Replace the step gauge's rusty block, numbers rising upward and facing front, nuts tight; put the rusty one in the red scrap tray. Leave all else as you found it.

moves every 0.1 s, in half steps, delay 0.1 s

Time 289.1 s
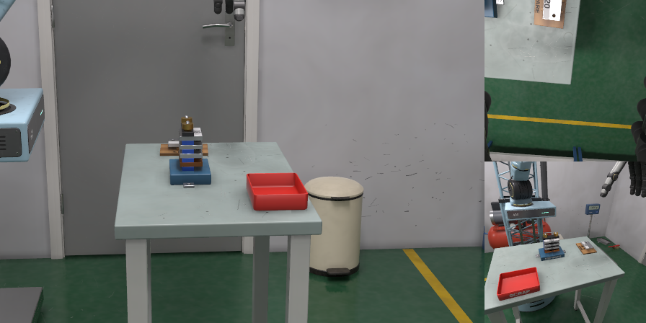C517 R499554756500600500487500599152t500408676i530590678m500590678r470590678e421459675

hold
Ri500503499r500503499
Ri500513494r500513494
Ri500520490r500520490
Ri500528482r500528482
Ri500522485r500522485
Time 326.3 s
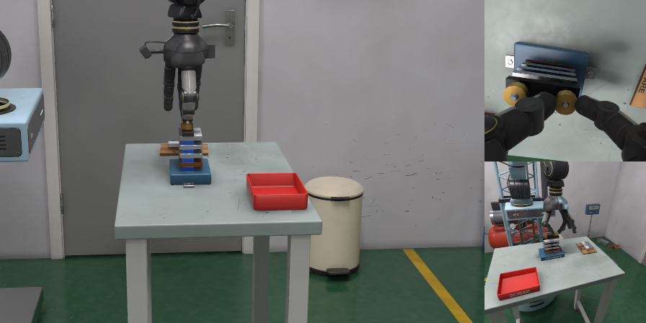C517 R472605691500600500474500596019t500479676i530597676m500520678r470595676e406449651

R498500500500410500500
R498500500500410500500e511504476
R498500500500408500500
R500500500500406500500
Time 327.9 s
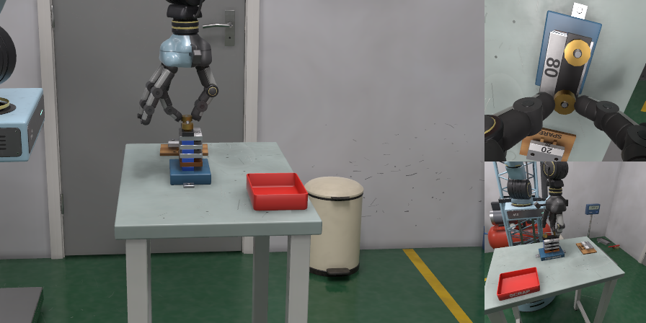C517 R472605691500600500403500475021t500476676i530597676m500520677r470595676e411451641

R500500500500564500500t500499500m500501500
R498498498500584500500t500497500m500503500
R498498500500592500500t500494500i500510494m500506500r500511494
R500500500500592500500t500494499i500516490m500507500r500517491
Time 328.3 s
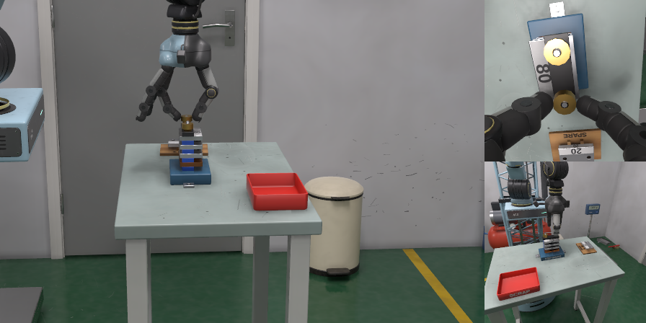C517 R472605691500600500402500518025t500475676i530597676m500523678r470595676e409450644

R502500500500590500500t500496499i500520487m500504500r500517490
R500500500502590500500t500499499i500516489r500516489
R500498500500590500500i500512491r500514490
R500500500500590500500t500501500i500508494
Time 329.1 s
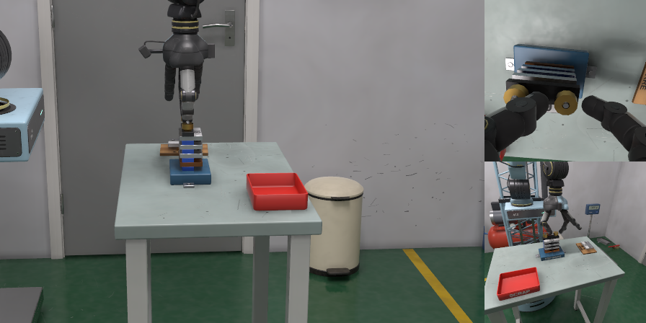C517 R472605691500600500495500600034t500470675i530624657m500528678r470624657e406449651

R500500500500590500500r500502498
R500500500500590500500i500502498
R500500500500590500500
R500500500500590500500
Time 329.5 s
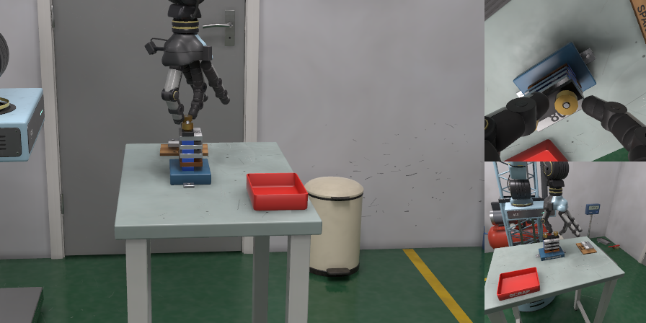C517 R472605691500600500557500582034t500471675i530623659m500528678r470623659e405449654

R500498500500590498500
R500500500500590498500
R500500500500588500500
R500500500500588500500
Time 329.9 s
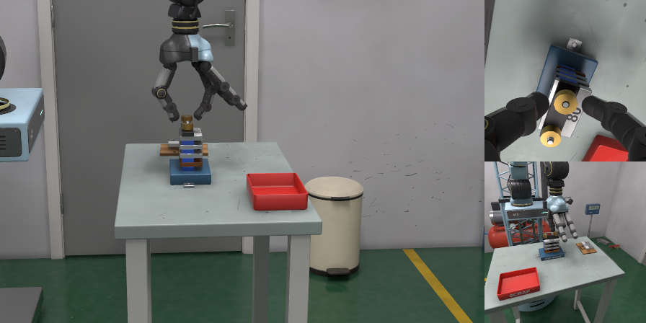C517 R472605691500600500596500529034t500471675i530623659m500528678r470623659e403449657

R500500500500590500500
R498500500500590500500
R500500500500590500500
R500500500500590500500
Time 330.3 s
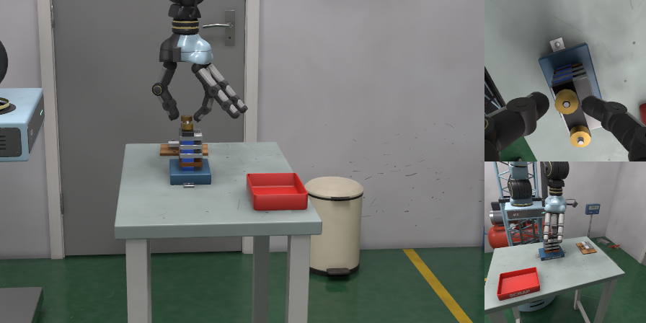C517 R472605691500600500593500464034t500471675i530623659m500528678r470623659e403449659

R500500500500590498500
R500500500500590498500
R500500500500590500500
R500502500500590500500
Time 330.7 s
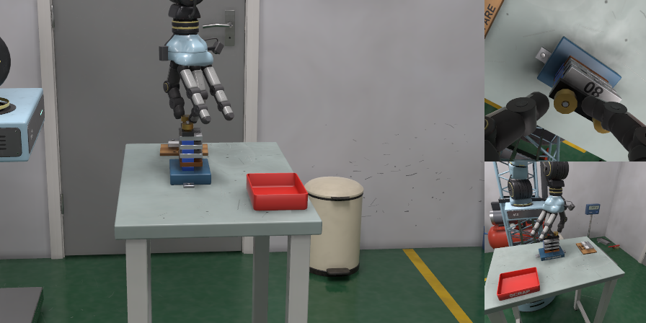C517 R472605691500600500552500414034t500471675i530623659m500528678r470623659e401449661

R500502500500590500500
R500502500500570500500
R500500500500534500500
hold
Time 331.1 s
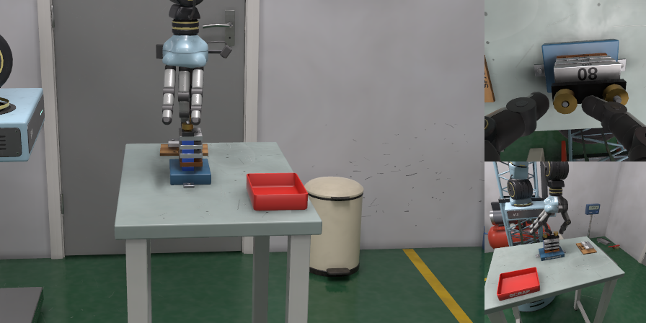C517 R472606691500600500493500400034t500471675i530623659m500528678r470623659e401449664

R500500498500500500500
hold
R500500500
Rt500501500i500502498m500499500r500502498
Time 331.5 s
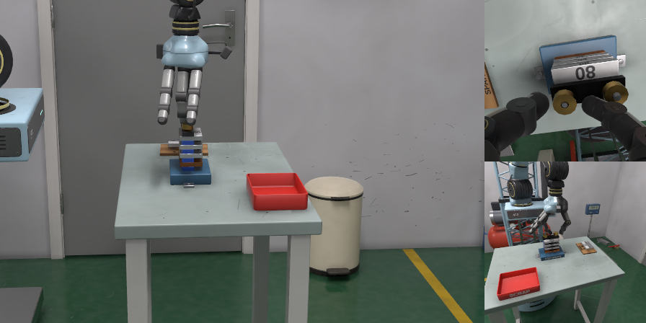C517 R472606691500600500489500401034t500471675i530623659m500528678r470623659e401449664

Rt500504500m500496500
R502500498500498500500t500508500m500492500
R502500498500496500500t500510500m500490500
R500500500500496500500t500502499i500502498m500497499r500502498
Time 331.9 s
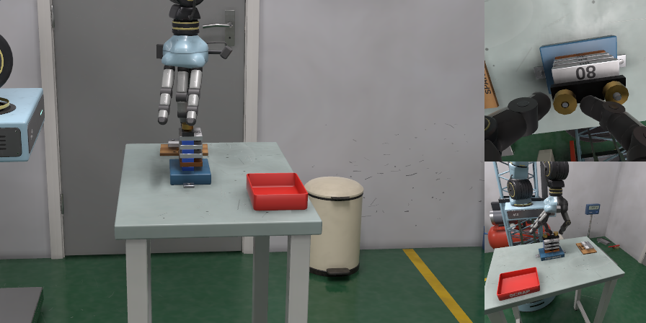C517 R472606691500600500490500401028t500473675i530622660m500525678r470622659e401449664

R498500500500494500500t500504498i500499500m500493497r500499501
R498500500500490500500t500508497i500496504m500487495r500495504
R500500500500480500500t500509497i500493506m500486495r500492506
R500498500500468500500t500510497i500493505m500486495r500491507
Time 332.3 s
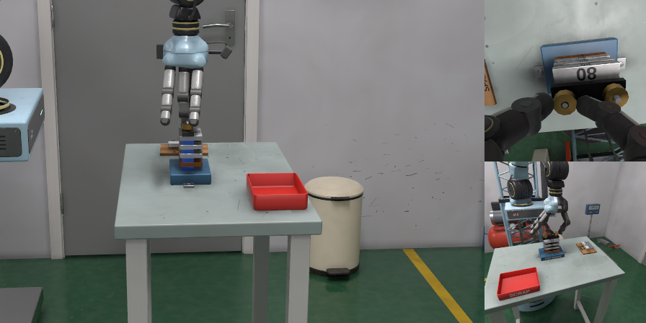C517 R472606691500600500494500400022t500476675i530618663m500521677r470620661e401449664

R500498500500444500500i500493505r500492506
R502498500500422500500i500493505r500492505
R502498500500412500500i500493505r500494504
R500498500500410500500t500509497m500486495r500495503
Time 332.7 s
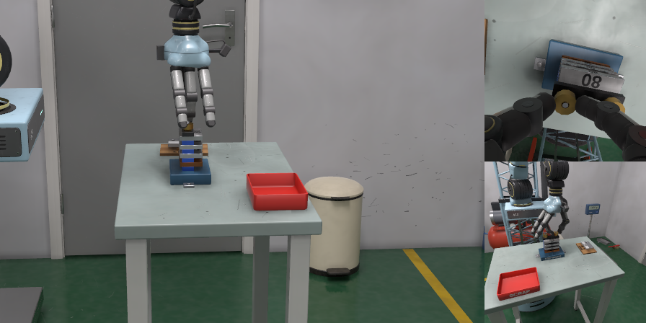C517 R472606691500600500533500405019t500478675i530611668m500520677r470610669e402449662

R500498500500410500500i500498501r500494504
R500498500500410500500
R500498500500410500500
R500498500500410500500i500504497r500499500
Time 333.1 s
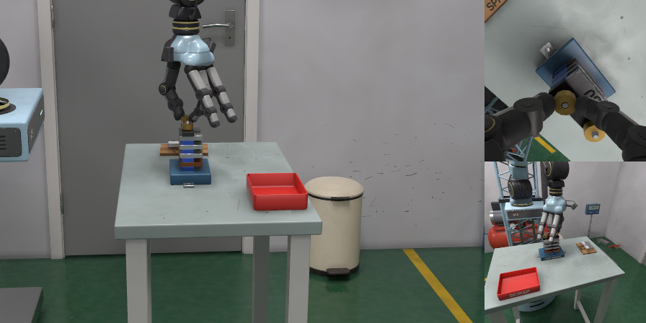C517 R472605691500600500584500445019t500478675i530604673m500520677r470603673e403449660

R500498500500410500500
R500498500500410500500
R500498500500410500500r500498501
R500498500500410500500m500487496r500496502
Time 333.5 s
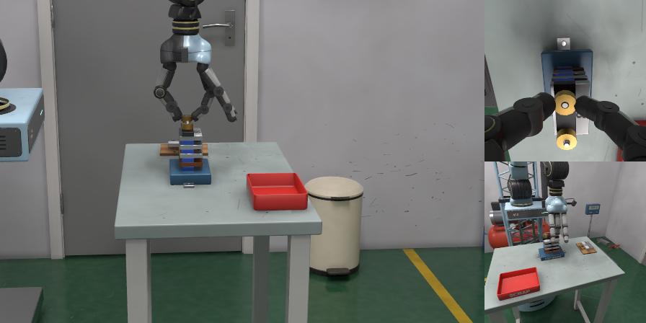C517 R472605691500600500600500508019t500478675i530602674m500520677r470602673e403449658

R500498500500410502500
R500498500500410500500
R500498502500410500500
R498498502500410500500t500510497m500486495r500498501
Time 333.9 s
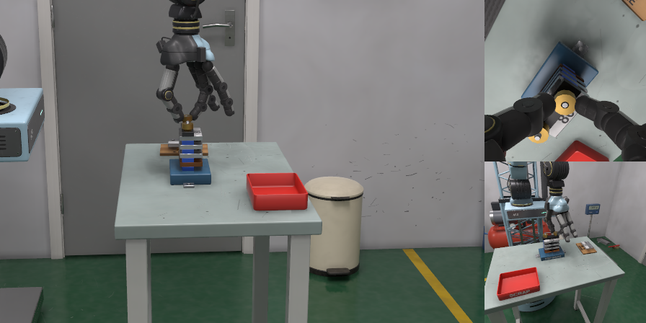C517 R472605691500600500573500568019t500478675i530602674m500520677r470599675e404449655

R498498500500410500500
R498498500500410500500
R498498500500410500500
R500500500498410500500
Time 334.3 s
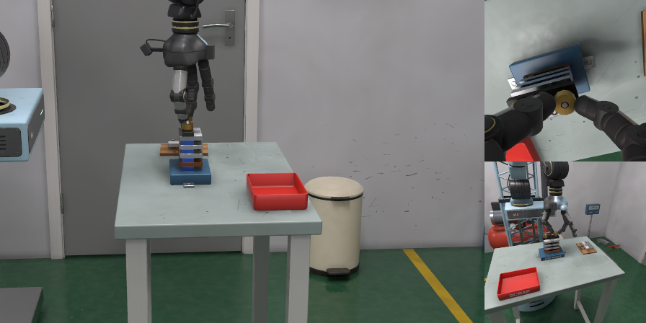C517 R472605691500600500516500599019t500478675i530602674m500520677r470597676e405449652

R500500500498410500500
R500498500500410500500
R500500500500410500500
R498500500500410500500
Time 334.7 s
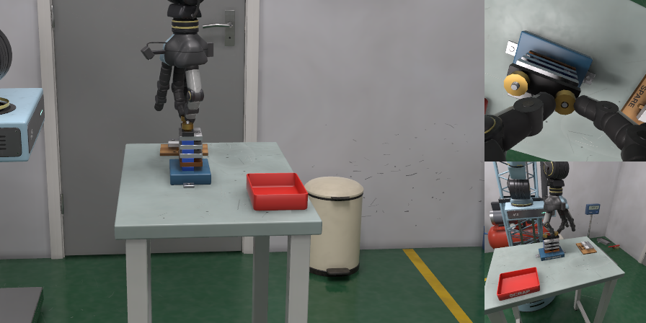C517 R472605691500600500452500588019t500478675i530602674m500519677r470597676e406449650

R500500500500410502500
R500500498500410502500
R500500498500410500500
R498500500500410500500
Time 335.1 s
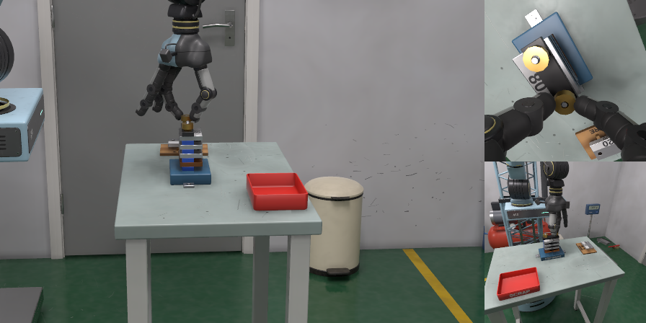C517 R472605691500600500408500540019t500478675i530602674m500519677r470597676e409450646

R500500500500408500500
R500498500500424500500
R498494500500460500500
R498486500500488500500
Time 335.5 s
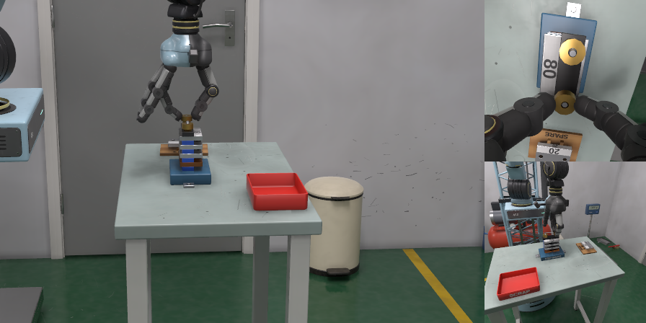C517 R472605691500600500402500478019t500478675i530602674m500519677r470597676e410451642

R500478500
R500474500
R500478500
R500486500
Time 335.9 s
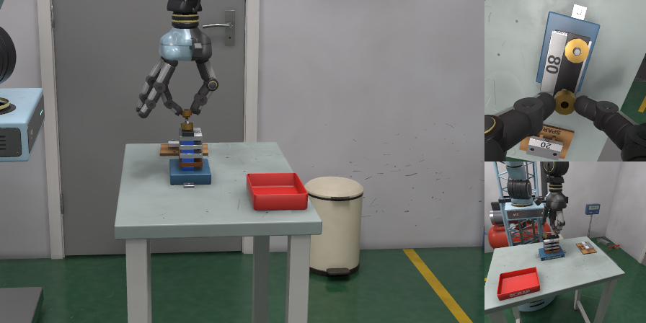C517 R472601691500600500404500472019t500478675i530602674m500519677r470597676e407450642

hold
hold
hold
R511494505500528500500
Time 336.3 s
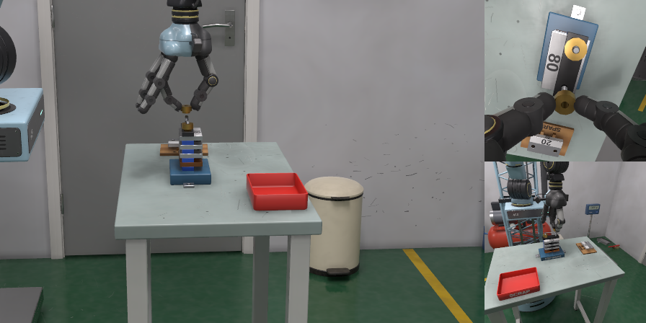C517 R472599691500600500404500473019t500478675i530602674m500519677r470597676e405449642

R523494509500554500500
R530508513500568500500
R534524514500574500500
R540534515500578500500
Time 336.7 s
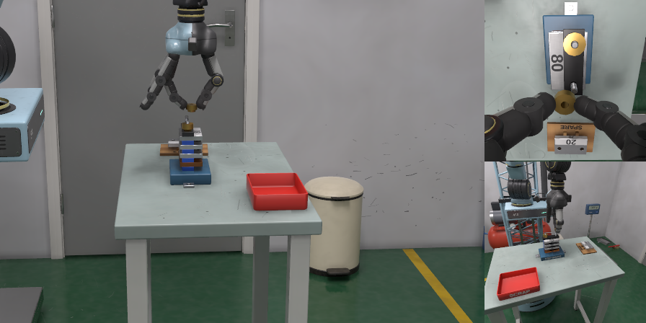C517 R476599693500600500400500504019t500478675i530602674m500519677r470597676e408450644

R542536515500580500500
R541536517500582498500
R541536517500582498500
R541538517500582498500
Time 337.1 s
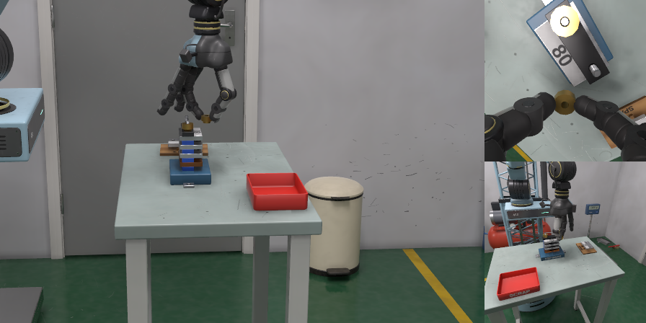C517 R484607696499600500419500559019t500478675i530602674m500519677r470597676e420454648

R541538517500582498500
R541536517500584498500
R541534517500584500500
R541536517500582500500
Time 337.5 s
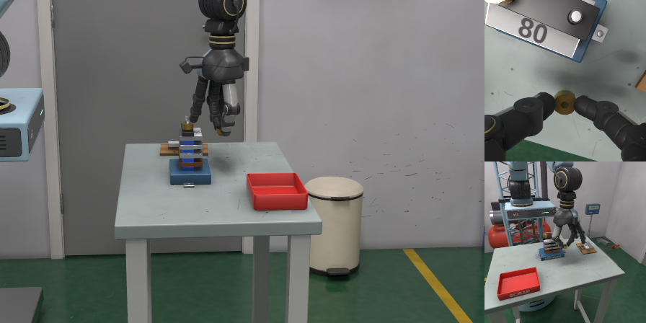C517 R493615700500600500467500594019t500478675i530602674m500519677r470597676e429460656

R541538517500582498500
R541536517500582498500
R539536517500582498500
R536540514500582498500
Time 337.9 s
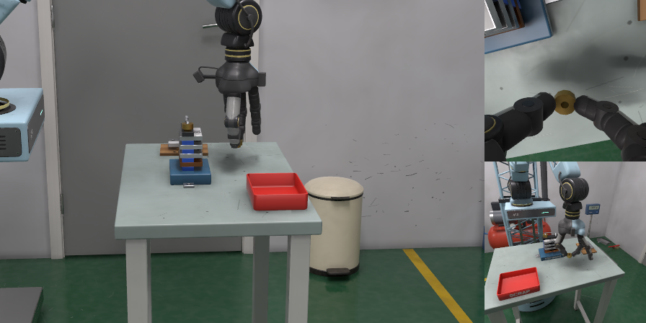C517 R502623703500600500527500596019t500478675i530602674m500519677r470597676e437466665

R528546512500580498500
R517546508500558500500
R508540502500530500500
R500526498
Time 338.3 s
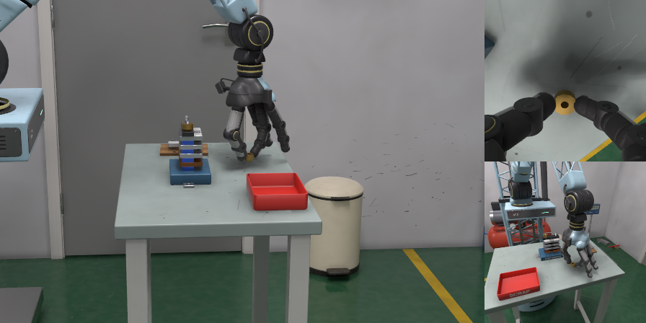C517 R508632706499600500573501568019t500478675i530602674m500519677r470597676e443472675

hold
hold
hold
R498502500500500500500t500506498i500504498m500492498
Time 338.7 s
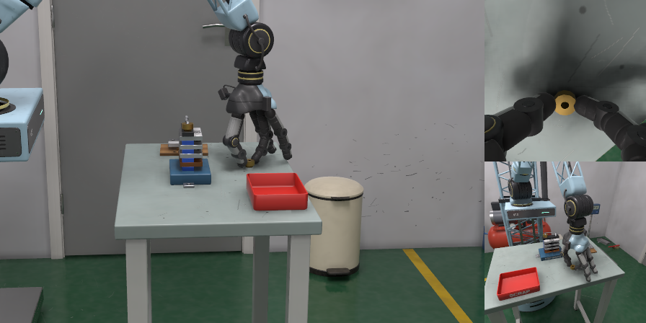C517 R508635706500600500576500565018t500478675i530602674m500519677r470597676e444474676

Rt500501500i500501500m500499500
Rt500499500m500501500
hold
Rt500499500
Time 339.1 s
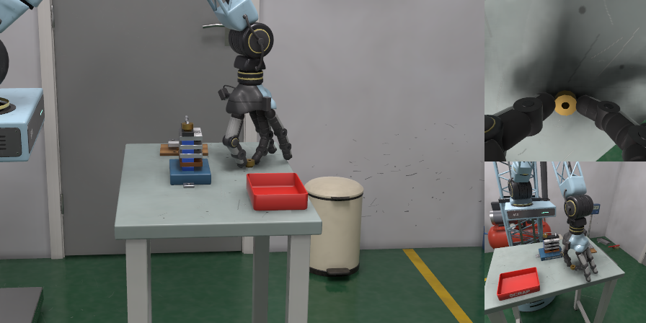C517 R508635706500600500576500565021t500477676i530602674m500522678r470597676e444474676

Rt500499500m500500499
Rt500495500i500506497m500504500r500505497
Rt500492500i500513491m500507500r500515491
Rt500493500i500517488m500507501r500520487
Rt500496500i500512491m500504500r500518488
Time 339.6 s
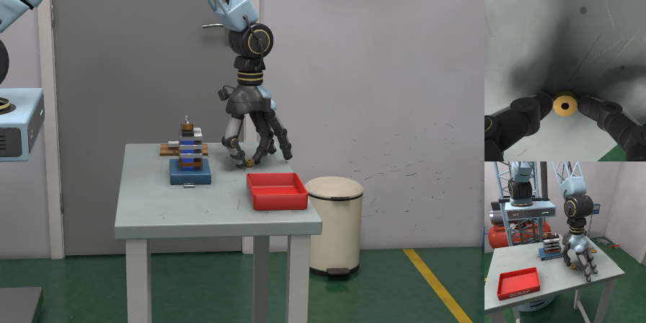C517 R508635706500600500576500565028t500473676i530605672m500525677r470601673e444474676

Rt500499500i500512490m500501500r500514490
Ri500509493r500509493
Rr500506495
Ri500504497
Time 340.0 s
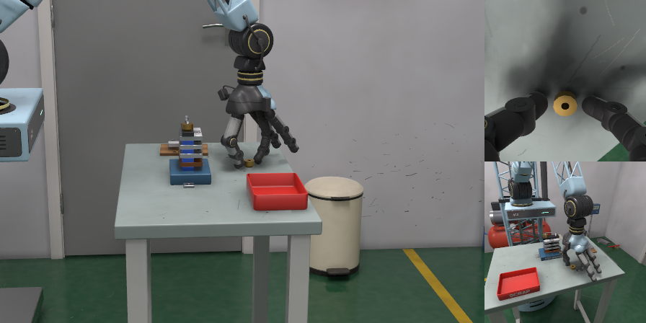C517 R508635706500600500576500565036t500469676i530620660m500528678r470621660e444474676

R500492500
R500472500r500501499
R498454498500512500500
R493444494500540500500
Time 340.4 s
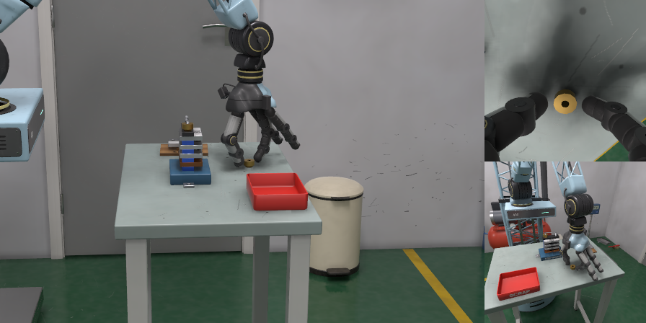C517 R508633706500600500576500565036t500469676i530625657m500528678r470624657e443473676

R486446489500566500500
R477454483500576500500
R469460475500578500500
R464466469500576500500
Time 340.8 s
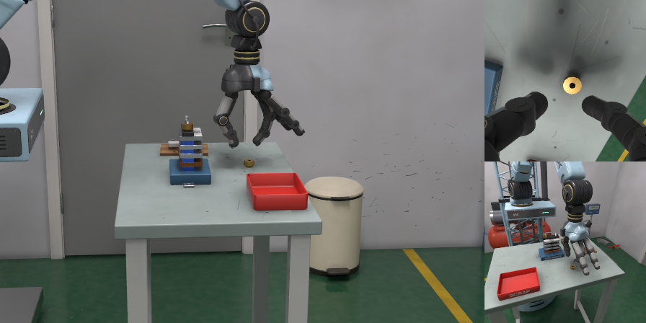C517 R505622704500600500596500529036t500469676i530625657m500528678r470624657e433466676

R462470469500576500500
R460472467500576502500
R462470467500576502500
R462470467500576500500
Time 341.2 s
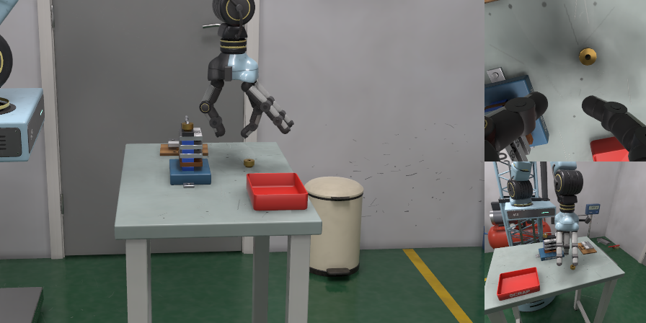C517 R497615697500600500596500474036t500469676i530624657m500528678r470624657e423460677

R460470469500578500500
R460470469500578502500
R462470467500576502500
R462470467498576502500
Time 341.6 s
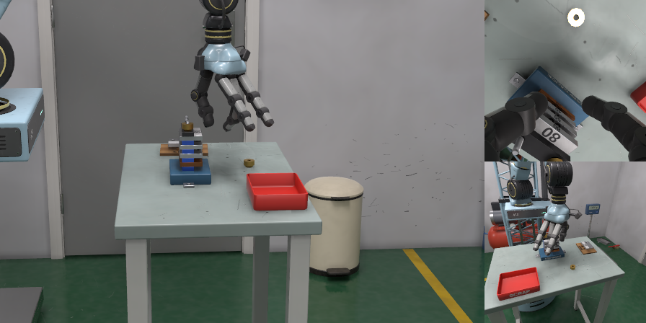C517 R489609690500600501567500425036t500469676i530624657m500528678r470624657e412455675

R460470469498576502500
R460470469500576500500
R462472467500576500500
R462472467500576502500
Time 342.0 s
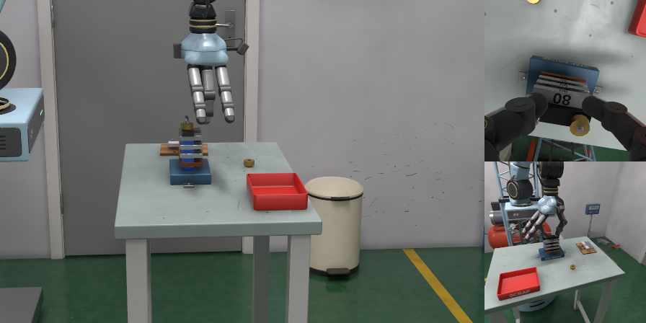C517 R481603683500600500516500401036t500469676i530624657m500528678r470624657e401450671

R467482472500570502500
R476506480500558502500
R484528488498542502500
R493538496498522502500
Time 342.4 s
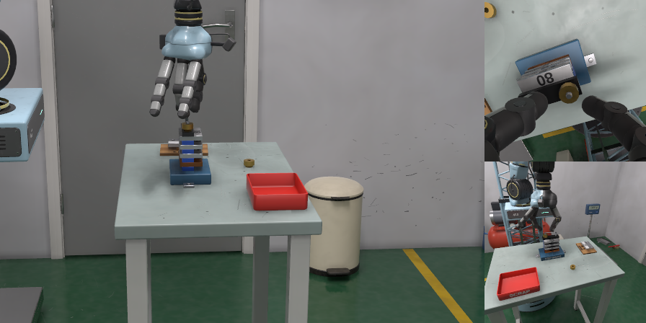C517 R474600677500600501466501406036t500469676i530624657m500528678r470624657e394448666

R498532498
R500518498
hold
hold
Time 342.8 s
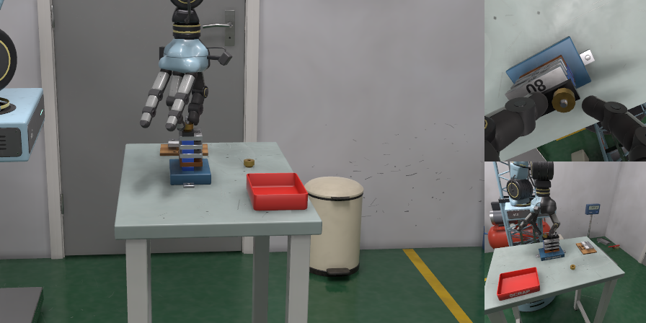C517 R473606677499600500457500410036t500469676i530624657m500528678r470624657e397449671

hold
R500500500500498498500t500503500m500498500
Rt500506500m500495500
R500500500500498500500t500509500m500491500
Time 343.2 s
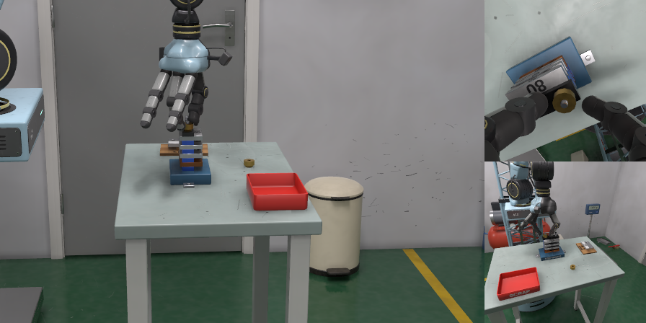C517 R473606677500600500458500409035t500469676i530624657m500528678r470624657e397449670

R500500500500496502500m500493500
Rt500504499i500499500m500495499r500499501
R500500500500496500500t500508497i500496503m500488496r500493506
R500500500500494500500t500513495i500493506m500480492
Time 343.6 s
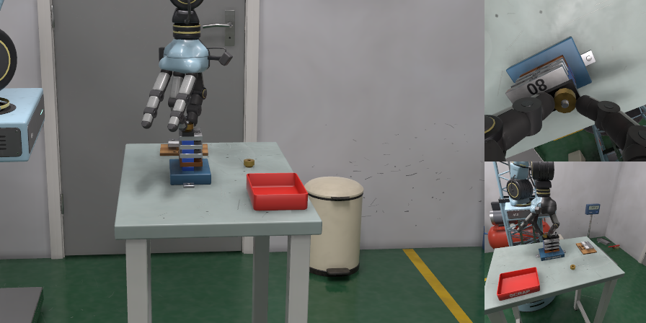C517 R473606677500600500460500408022t500476676i530624658m500521678r470624657e398449671

R500500500500486500500t500513495i500492506m500480492r500492506
R500500500500470500500t500513495i500492506m500480492r500492506
R500500500500452500500i500492506r500492506
R500500500500432500500i500492505r500492505
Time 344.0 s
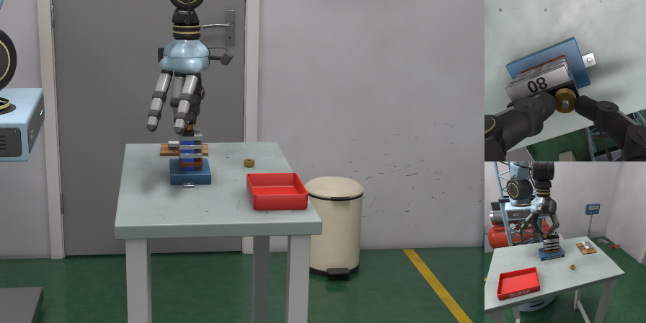C517 R473606677500600500471500404018t500478675i530615664m500519677r470616664e398449670

R500500500500416500500i500492505r500492505
R500498500500410500500i500492505r500492505
R502498502500410500500i500492505r500492505
R502500502502410500500i500492505r500492505
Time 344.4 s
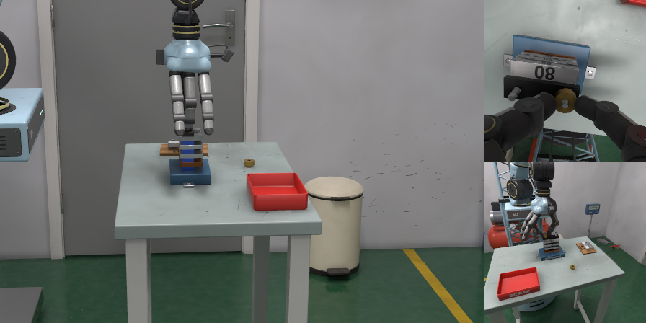C517 R473606677500600499527499404018t500479675i530607670m500520677r470606670e398449667

R500500502502410500500t500512496i500492504r500493504
R500500502500412500500
R500500502500412500500
R500500502500412500500i500497501
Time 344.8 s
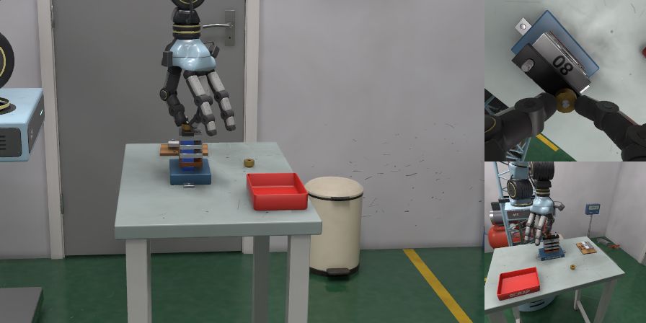C517 R473606677500600500580500440017t500479675i530597675m500520677r470598675e399449663

R500500502500410500500
R500502502500410500500
R498502502500412500500t500508498i500501500m500484494
R498504502500412500500t500504499i500504498m500492498r500502499
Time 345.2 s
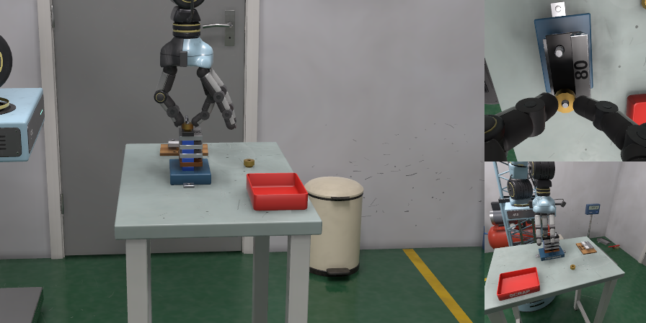C517 R474605677500600500600500501014t500480674i530595676m500518676r470597676e400448661

R496508499500412502500t500499501i500509496m500500501r500506496
R498508500500412502500t500499500i500511494m500498500r500509494
R498508500500412502500t500501500i500510495m500497500r500509495
R496508499500410500500t500499500i500507496m500500501r500508496e504502499
